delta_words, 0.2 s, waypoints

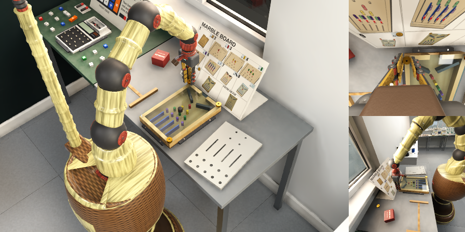R 0 1431 1410, 0 100 1, 66 0 -76, 24. Camera 1499, -4 77 64, 100 5 0

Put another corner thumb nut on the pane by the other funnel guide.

R left 1 down 3 away 1 ccw 1 open 9
